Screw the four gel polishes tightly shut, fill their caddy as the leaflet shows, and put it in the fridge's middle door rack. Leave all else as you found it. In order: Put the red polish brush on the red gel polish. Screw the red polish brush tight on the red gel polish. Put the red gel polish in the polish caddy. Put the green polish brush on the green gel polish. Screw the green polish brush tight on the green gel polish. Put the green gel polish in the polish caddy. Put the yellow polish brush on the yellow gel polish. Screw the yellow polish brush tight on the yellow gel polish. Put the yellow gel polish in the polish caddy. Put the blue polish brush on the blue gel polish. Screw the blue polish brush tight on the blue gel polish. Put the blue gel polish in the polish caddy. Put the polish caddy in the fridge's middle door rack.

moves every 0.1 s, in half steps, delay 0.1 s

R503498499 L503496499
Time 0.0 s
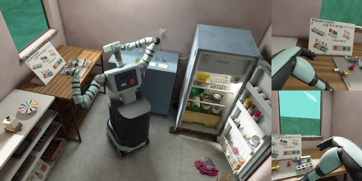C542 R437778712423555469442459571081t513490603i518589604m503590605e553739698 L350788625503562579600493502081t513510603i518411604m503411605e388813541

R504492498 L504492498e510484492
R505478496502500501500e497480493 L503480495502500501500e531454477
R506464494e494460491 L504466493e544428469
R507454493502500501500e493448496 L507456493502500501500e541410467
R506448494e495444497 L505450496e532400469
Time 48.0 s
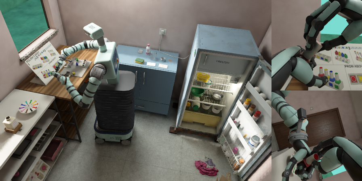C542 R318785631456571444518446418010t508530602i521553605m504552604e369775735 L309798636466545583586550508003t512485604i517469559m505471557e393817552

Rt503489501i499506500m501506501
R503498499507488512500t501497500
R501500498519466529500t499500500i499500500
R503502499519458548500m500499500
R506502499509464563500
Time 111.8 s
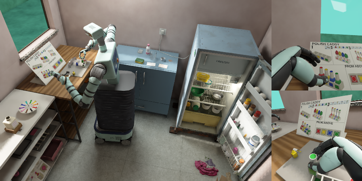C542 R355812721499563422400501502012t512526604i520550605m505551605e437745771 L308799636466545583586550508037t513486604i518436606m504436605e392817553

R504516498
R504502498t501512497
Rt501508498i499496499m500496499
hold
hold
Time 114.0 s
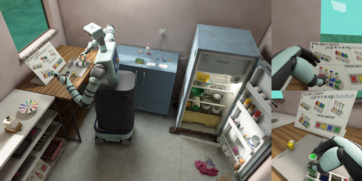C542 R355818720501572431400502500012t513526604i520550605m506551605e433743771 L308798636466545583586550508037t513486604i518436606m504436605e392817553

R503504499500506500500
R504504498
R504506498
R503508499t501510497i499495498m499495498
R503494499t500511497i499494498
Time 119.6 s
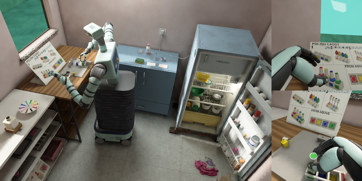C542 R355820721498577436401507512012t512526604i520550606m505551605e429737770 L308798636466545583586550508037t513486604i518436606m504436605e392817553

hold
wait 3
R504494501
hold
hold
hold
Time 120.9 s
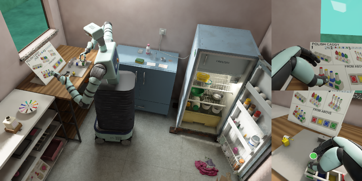C542 R355820721502580439401509509012t512526604i520550606m505551605e426734769 L309799636466545583586550508037t513486604i518436606m504436605e392818553

R507500500500500500500t501510497i499495498m500496499 L503500499500500500500e497504501
R509502501500500500500
hold
Rt501509497m499495498
L503498499
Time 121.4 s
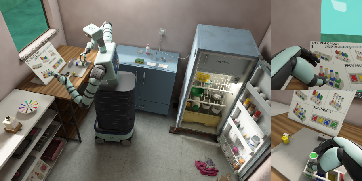C542 R355821721503580441401510508012t512526604i520550605m506551605e426734768 L308799636466545583586550508037t513486604i518436606m504436605e392819553

R504498501
Rt501511496
R503494499501500498500t501513496i499494498m500495498
R503490499
R501490498t501510497i499495498
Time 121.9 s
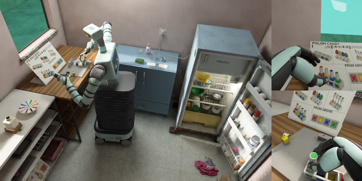C542 R355820721504580441401510508012t512526604i520550605m505551605e426734769 L308799636466545583586550508037t513486604i518436606m504436605e392819553

R503492499t501508498i499496499m500496499
hold
hold
hold
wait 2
R503496499
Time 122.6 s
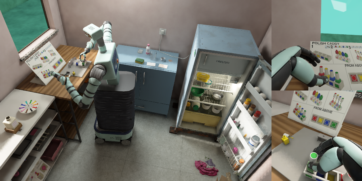C542 R355820721504580441401511508012t512526604i520550605m506551605e426733768 L308799636466545583586550508037t513486604i518436606m504436605e392819553

hold
hold
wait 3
R502496497503496502500
R502498497508492505500
R502498497508492505500
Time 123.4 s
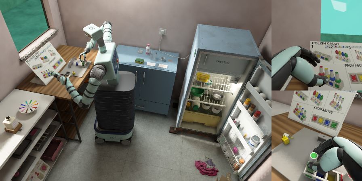C542 R355820721504581442401510507012t512526604i520550605m506551605e426733768 L308799636466545583586550508037t513486604i518436606m504436605e392819553

R502498497507494504500e496504502
R502498497e496504502
Re498502503
Re499500504
Re499502504
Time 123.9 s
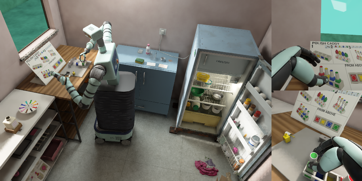C542 R355820721504584445400506503012t512526604i520550605m506551605e425734768 L308799636466545583586550508037t513486604i518436606m504436605e391820553

hold
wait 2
R503496499500500500500
hold
R503498499499498502500
R503504499
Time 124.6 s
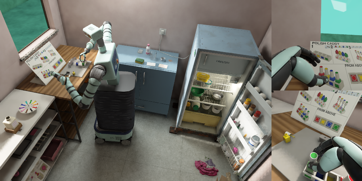C542 R355820721504584445400506502012t512526604i520550605m506551605e425733768 L308799636466545583586550508037t513486604i518436606m504436605e391820553

R503506499
R503506499
R503506499
R503506499
R503506499
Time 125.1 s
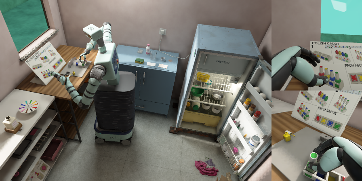C542 R355823720504583445400506502012t512526604i520550605m506551605e425736769 L308799636466545583586550508037t513486604i518436606m504436605e391820553

R503506499
R503506499
R503504499
R503504499
R504506501
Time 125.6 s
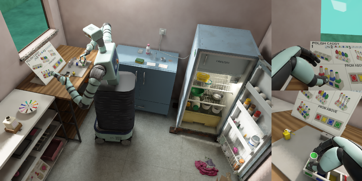C542 R355825720504583445400506502012t512526604i520550605m506551605e424738769 L308799636466545583586550508037t513486604i518436606m504436605e391820553

hold
R503500499
Rt500510497i499495498m499495497
Rt500511497i499494498m499494497
Rt500510497i499495498m499495498
R502498501t500504499i500499500m500498500
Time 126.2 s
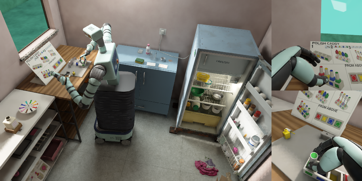C542 R355826720504583445400506502012t512526604i520550605m505551604e424739770 L308799636466545583586550508037t513486604i518436606m504436605e391820553

Rt500499500i500501500m501501500
R503498499t500499500i500502500m501502500
Rt500498500i500502500m500502500
R503496499t500498500i500503500m500503500
R503494499t500495500i500506500m500507501
R503478499t500494500i500508500m500509501
R503456499t500496500m500506500
R503436499
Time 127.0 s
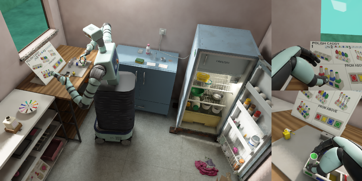C542 R355825720504583445400506502025t512520604i520557605m506558605e424737769 L308799636466545583586550508037t513486604i518436606m504436605e391820553

R503426499
R503436499
R501452496
R484472480498498511500
R465486463497494522500
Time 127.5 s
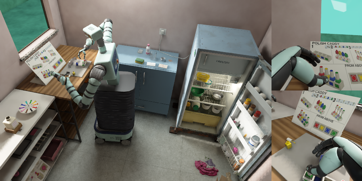C542 R355809720504584445400506502030t512518604i520561605m506561605e429724765 L308799636466545583586550508037t513486604i518436606m504436605e391820553

R446486443499490535500
R434480429498492547500
R428472420498496551500e456594519
R428464420498502554500e451602513
R429456425498512554500e445598504
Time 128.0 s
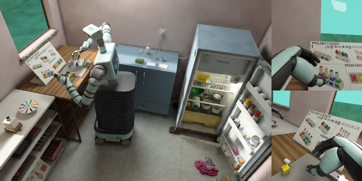C542 R339804704479580443404471495030t512518604i520561605m506561605e421740769 L308799636466545583586550508037t513486604i518436606m504436605e391820553

R430448428499520552500
R432460439505532547500
R432476454511544538500
R442502465517552521500
R458526470523556505500
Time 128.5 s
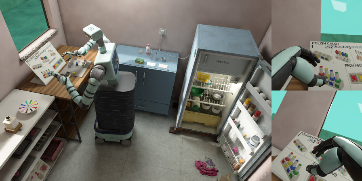C542 R317793688435563458427433512030t512518604i520561605m506561605e402768765 L308799636466545583586550508037t513486604i518436606m504436605e391820553

R477540469529552488500e424602412
R494544465532546476500e433590401
R497540472532542466500e443580396
R493532481532538459500e453566396
R499530480531530453500e464556393
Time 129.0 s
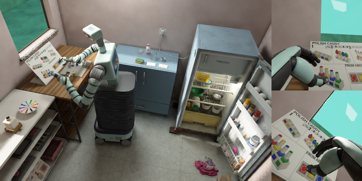C542 R310804682436577507427437528030t512518604i520561605m506561605e383794742 L308799636466545583586550508037t513486604i518436606m504436605e391820553

R511530472529522448500e477554389
R524526463527512444500e487552384
R533522457525504443500
R538518453523498446500e517550368
R539512451521492449500e528540365
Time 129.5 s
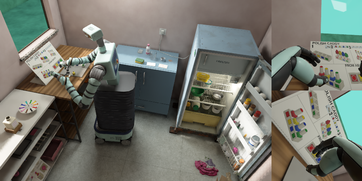C542 R315813675483591538409471528030t512518604i520561605m506561605e378809711 L308799636466545583586550508037t513486604i518436606m504436605e392820553

R532510461516490460500e525524395
R524514475510494473500e519512434
R516530487505496484500e514508475
R509546494504498493500
R503544499
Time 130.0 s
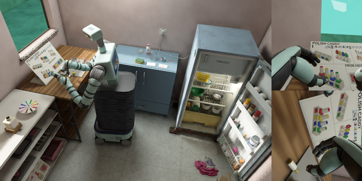C542 R323818666509587549402499520030t512518604i520561605m506561605e385816688 L308799635466545583586550509037t513486604i518436606m504436605e391820553

R502532501
R502516501
hold
hold
hold
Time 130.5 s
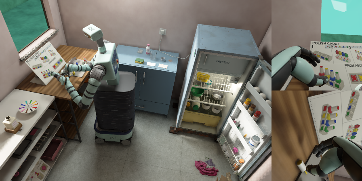C542 R323826666510586550402500520030t512518604i520561605m506561605e386817692 L308799636466545583586550508037t513486604i518436606m504436605e391820553

hold
R502498501
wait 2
R507516512500494500500t500501500i500498500m500499500
R512534522498490499500t500503500
R511534524498492499500t501508499i500496499m499497499
R507530522t500501500i500499500m499500500
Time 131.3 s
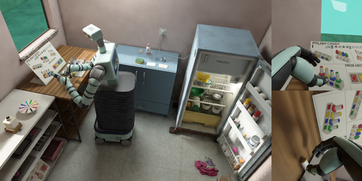C542 R324831669508586550401500515027t513520604i520559605m506560605e387818698 L308799636466545583586550508037t513486604i518436606m504436605e391820553

R505526518t500498500i500501500m500500501
R505524515m500500501e498494529
R503514509i500501500
hold
hold
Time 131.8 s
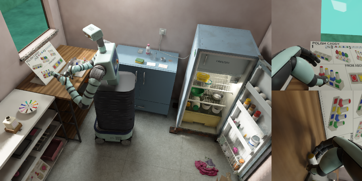C542 R325838673508586550401500515027t513519604i520559605m505559605e387817706 L308799636466545583586550508037t513486604i518436606m504436605e391820553

R502498501500500500500t500504500i500496500m500495500
hold
Ri500496500m500495500
Rt500503500i500496500m500495500
Rt500503500i501496500m500495500
Ri501495500m500495500
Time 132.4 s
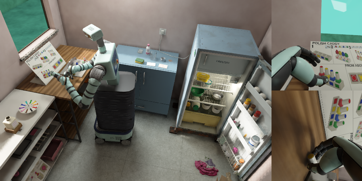C542 R325838673507586550401500515018t513523604i519556605m505553605e387817706 L308799636466545583586550508037t513486604i518436606m504436605e391820553

Rt500498501i500495500m500499500
Rt500498500i500495500
Ri500494500
hold
Rt501507499i500497499m500497499
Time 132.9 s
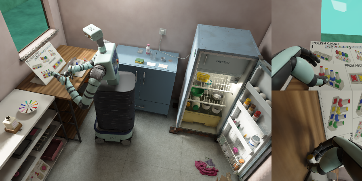C542 R325837673507586550401500515016t513522604i520551606m505551606e387817706 L308799636466545583586550508037t513486604i518436606m504436605e391820553

Rt501513498i499496498m500495498
Rt501516496i499494497m500493497
hold
Rt502514496i499492497m500493497
hold
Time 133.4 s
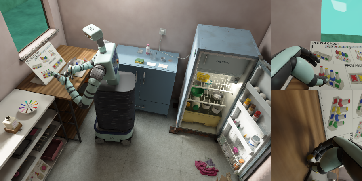C542 R325838673507586550401500515012t512525604i520550605m506549605e387817706 L308799636466545583586550508037t513486604i518436606m504436605e391820553

hold
R503472502493498500500
R507444504486498500500
R511446512467496500500t502513496i498493498m499494498
R514460519448492499500t502514496e519502548
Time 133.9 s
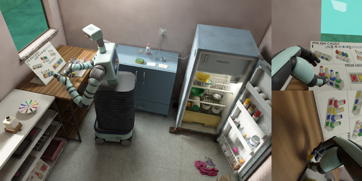C542 R325832673507589545401501514012t513525605i521550605m506549605e388818705 L308800636466545583586550508037t513486604i518436606m504436605e391820553

R516466523441492500500e525500564
R517470525439492498500m499494497
R516472523436490499500
R516474523436490499500
R516474523436492499500
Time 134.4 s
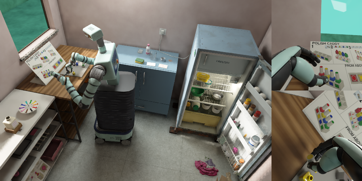C542 R329823677506599492400506503011t513525605i520550606m505548605e397819720 L308799636466545583586550508037t513486604i518436606m504436605e391820553

R516476523436492499500
R516478523436492499500e557516508
R515478521436492499500e551518495
R514480519438492500500e543516490
R514484519443492499500e535514487
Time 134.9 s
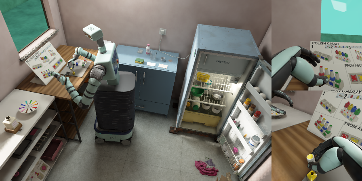C542 R334816681510577437401505490011t513525604i520550606m505547604e413822726 L308799636466545583586550508037t513486604i518436606m504436605e391820553

R511500512458494499500
R507512504474496500500
R504510501487498501500i499492497m500496499
Rt501512496m500497499
Rt501510497i499494498m500498500
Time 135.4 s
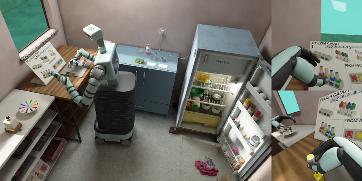C542 R336816684514551415401500484011t513525604i520550606m505547604e419825723 L308799636466545583586550508037t513486604i518436606m504436605e391820553

Rm500498499
hold
hold
hold
R501498498
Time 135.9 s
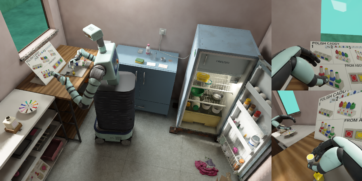C542 R336816684514551415401500484011t513525604i521550606m505548605e420825723 L308799636466545583586550508037t513486604i518436606m504436605e391820553

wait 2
R500496500508500498500
R500496500517502499500
R500498500516502501500
R498496499513502502500
R500496500509502501500
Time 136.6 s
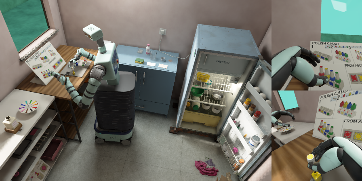C542 R335816684513560421401502485011t513525604i521550606m505548605e418824725 L308799636466545583586550508037t513486604i518436606m504436605e391820553

hold
hold
hold
R501502498502498501500
R501506498
R503508499502498501500
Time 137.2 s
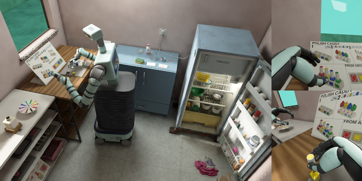C542 R335817684512562423401502486011t513525604i521550606m505548605e418824725 L308799636466545583586550508037t513486604i518436606m504436605e391820553

R503508499
R501508498
R501508498e500506488
R503506499e502506487
R503506499
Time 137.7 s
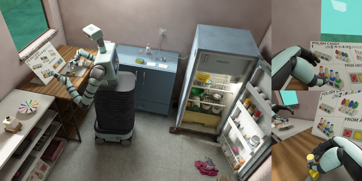C542 R335820684513563423401502485011t513525604i521550606m505548605e419825724 L308799636466545583586550508037t513486604i518436606m504436605e391820553

R502508501
R503508499
R501508498
R501508498
R503508499
